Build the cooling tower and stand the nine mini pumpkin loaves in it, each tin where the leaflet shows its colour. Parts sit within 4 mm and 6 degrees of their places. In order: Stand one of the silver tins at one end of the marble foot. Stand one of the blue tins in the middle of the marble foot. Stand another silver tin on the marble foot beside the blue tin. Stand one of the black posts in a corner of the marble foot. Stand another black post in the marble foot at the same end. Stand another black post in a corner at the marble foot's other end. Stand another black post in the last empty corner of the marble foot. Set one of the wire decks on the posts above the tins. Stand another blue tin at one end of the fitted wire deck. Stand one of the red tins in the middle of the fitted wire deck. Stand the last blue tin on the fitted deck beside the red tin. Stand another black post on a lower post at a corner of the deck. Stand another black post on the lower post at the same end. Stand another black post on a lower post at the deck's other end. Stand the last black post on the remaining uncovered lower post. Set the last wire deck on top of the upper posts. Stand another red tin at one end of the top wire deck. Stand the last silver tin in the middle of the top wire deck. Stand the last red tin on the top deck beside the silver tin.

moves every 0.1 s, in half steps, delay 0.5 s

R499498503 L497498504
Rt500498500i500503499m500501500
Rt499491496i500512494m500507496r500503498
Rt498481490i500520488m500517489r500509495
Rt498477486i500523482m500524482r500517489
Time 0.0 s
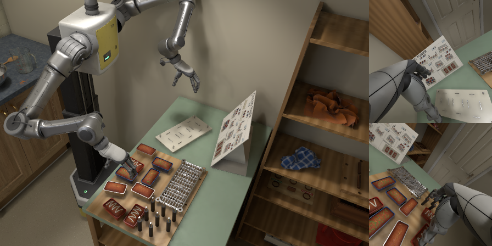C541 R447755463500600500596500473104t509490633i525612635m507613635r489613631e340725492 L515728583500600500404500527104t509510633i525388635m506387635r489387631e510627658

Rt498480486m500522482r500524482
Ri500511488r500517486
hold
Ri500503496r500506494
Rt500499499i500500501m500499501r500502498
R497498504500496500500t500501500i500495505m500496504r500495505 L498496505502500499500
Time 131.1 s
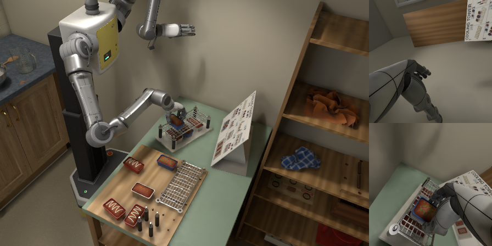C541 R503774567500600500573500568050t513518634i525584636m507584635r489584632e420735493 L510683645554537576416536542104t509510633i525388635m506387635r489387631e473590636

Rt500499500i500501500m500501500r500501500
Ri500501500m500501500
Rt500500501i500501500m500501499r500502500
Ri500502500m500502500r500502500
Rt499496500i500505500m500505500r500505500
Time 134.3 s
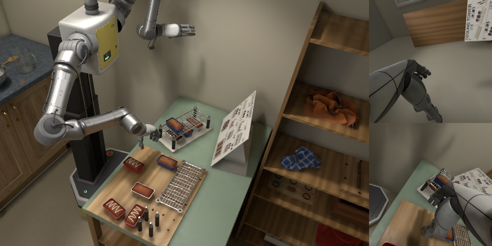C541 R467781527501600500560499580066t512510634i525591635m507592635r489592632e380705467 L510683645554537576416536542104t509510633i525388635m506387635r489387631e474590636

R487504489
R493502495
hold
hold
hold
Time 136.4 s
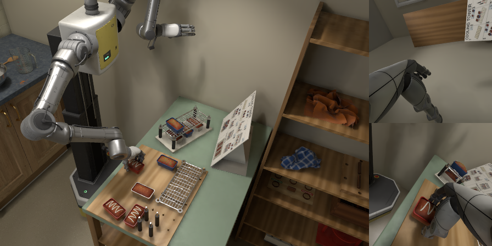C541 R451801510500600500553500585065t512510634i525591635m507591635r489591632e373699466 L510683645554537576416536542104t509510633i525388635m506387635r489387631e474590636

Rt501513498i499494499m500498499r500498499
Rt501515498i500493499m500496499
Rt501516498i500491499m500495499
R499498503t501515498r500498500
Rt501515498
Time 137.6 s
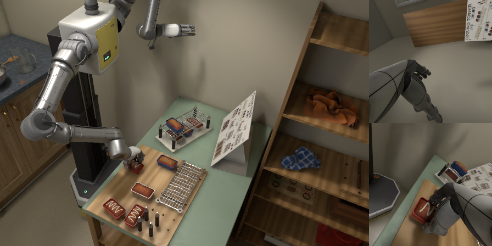C541 R452801510500600500553501585050t513518634i525583636m507584635r489584632e373699466 L510683645554537576416536542104t509510633i525388635m506387635r489387631e474590636

R521412530t501515498
R542432548500504500500t501515498
R558452564500506500500t501515498
R566468573500508500500t500515498
R568474577500508500500t500515498
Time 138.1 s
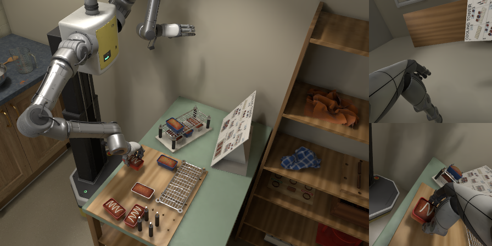C541 R452790509500600499553501585050t513518634i525583636m507584635r489584632e372691464 L510683644554537576416536542104t509510633i525388635m506387635r489387631e474590636

R567474580502508499500t500515498
R567474580501508497500t500515498
R567474580501508497500t500515498
R568474579500508500500t500515498
R568474579500508500500t500515498e588564543
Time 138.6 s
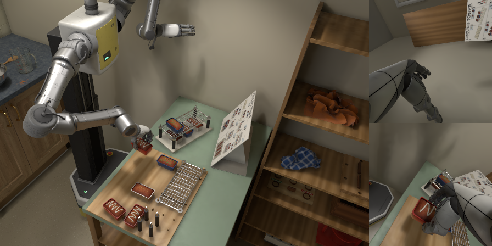C541 R466774524499600499557501582050t513518634i525583636m507584635r489584632e382698465 L510683645554537576416535542104t509510633i525388635m506387635r489387631e474590636

R568476579501508497500t500515498
R568476577501508497500t500515498
R567474580499508498500t500515498
R567474580499508498500t500515498
R566474578499508498500t500515498
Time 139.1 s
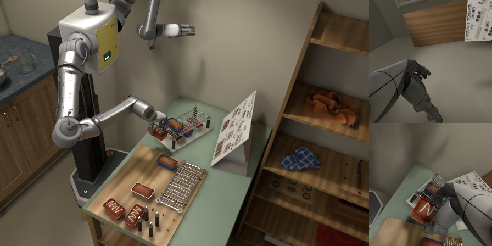C541 R483768543499600500563501578050t513518634i525583636m507584635r489584632e399713471 L510683645554537576416536542104t509510633i525388635m506387635r489387631e474590636

R564476574499508498500t500515498
R559480570501508497500t500515498
R549498560501506497500t500515498
R537518546t500515498
R522526527502502499500t500515498
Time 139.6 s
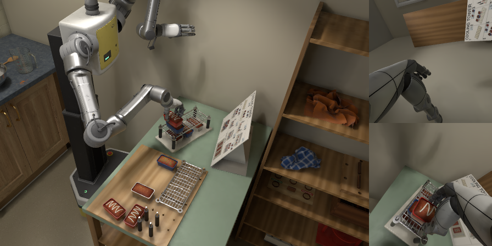C541 R504761566499600500569501572050t513518634i525583636m507584635r489584632e428726489 L510683645554537576416536542104t509510633i525388635m506387635r489387631e473590636

R506526511t500515498
R498518501t500515498
R498508501499500498500t500515498
R498502501t500515498
Rt500515498
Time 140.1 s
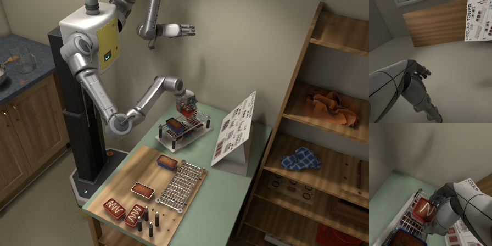C541 R517761581499600499573501568050t513518634i525583636m507584635r489584632e441729501 L510683645554537576416536542104t509510633i525388635m506387635r489387631e473590636

Rt500515498
Rt500515498
Rt500515498
Rt500515498
Rt500515498
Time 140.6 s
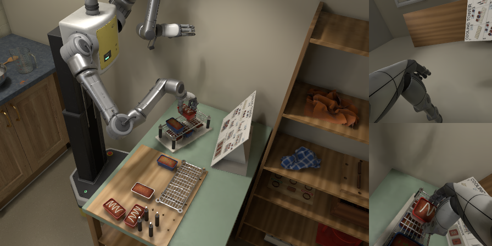C541 R518765582499600500573501568050t513518634i525583636m507584635r489584632e441731503 L510683645554537576416536542104t509510633i525388635m506387635r489387631e473590636

R497498499t500515498
Rt500515498
Rt500515498
Rt500515498
Rt500515498
R497502504t500515498m499496500
R497510504t500515498
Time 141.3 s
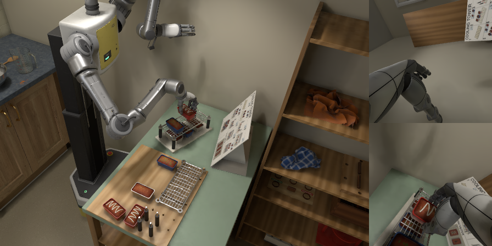C541 R518765581500600500573501568050t513518634i525583636m507584635r489584632e440731503 L510683645554537576416536542104t509510633i525388635m506387635r489387631e473590636

R499524503t500515498
R498540501t500515497m500496499
R498546501502500499500t500515498
R498540501t500515498
R498530501t500515498
R496520502t500515497
R496510502t500508499i500496499m500498499r500499500
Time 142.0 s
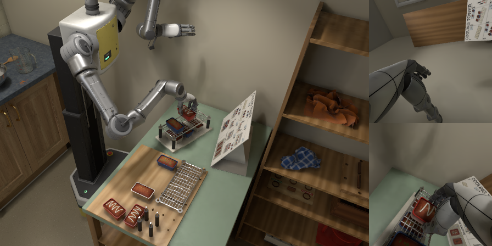C541 R519769582499600500573501568050t513518634i525583636m506584636r489584632e439733504 L510683645554537576416536542104t509510633i525388635m506387635r489387631e473590636

Rt500500501i500499500m500499500r500499500
R499498503t500499500i500501500m500501500r500501500
hold
Rt500500499i500501500m500502500r500502500
Ri500502500r500502500
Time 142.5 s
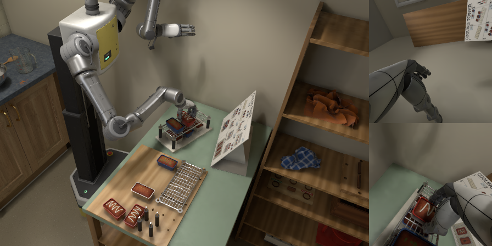C541 R518778582500600500573500568050t513518634i525583636m506583636r489584632e436736505 L510683645554537576416536542104t509510633i525388635m506387635r489387631e473590636

Rt499496500i500505500m500505500r500505500
Rt499495500i500506500m500505500r500506500
Rr500504500
hold
hold
hold
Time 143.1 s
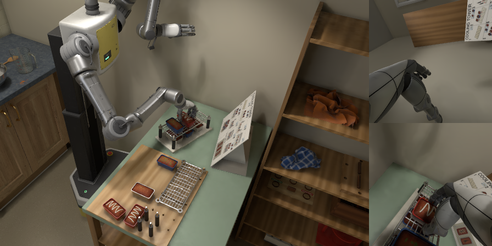C541 R519779582500600500573500568055t513515634i525586636m506586636r489586632e436736505 L510683645554537576416536542104t509510633i525388635m506387635r489387631e473590636

R496486502t500501500
R496472502
R498448501
R499430498t500499500m500501500r500501500
R494428485500498500500
R485440469498494501500
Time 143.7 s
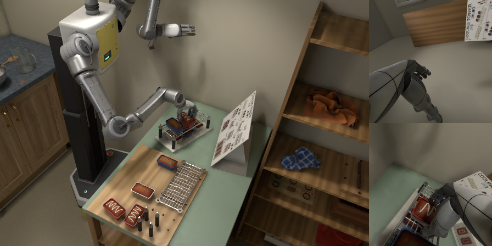C541 R518779582500600500573500568064t512511634i525591636m506590636r488591632e436736505 L510683645554537576416536542104t509510633i525388635m506387635r489387631e473590636

R477468446500492500500
R471496427500488500500
R467510411500486500500
R463514404501486502500
R462514402501486502500
